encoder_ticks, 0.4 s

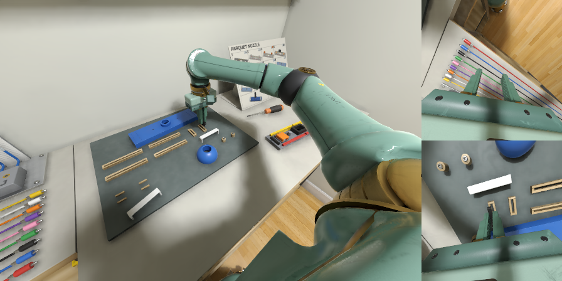R joints 107 46 -86 81 127 -115 73, 617 -307 57, 0 -1 -100, 0 100 -1, 7. L joints 148 71 -114 115 149 -121 107, 459 354 159, 0 0 -100, -39 92 0, 43. Torso joints 169. Base. Head -37 44. Camera 213 -49 403, 57 -43 -70, -60 -80 0
3265,2571,1072,2968,3494,734,2881,7,3728,2854,751,3359,3741,676,3263,43,169,0,0,2048,1629,2551

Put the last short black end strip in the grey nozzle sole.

3329,2714,1066,3051,3580,652,2889,0,3728,2854,751,3358,3741,677,3262,43,169,0,0,2048,1630,2551
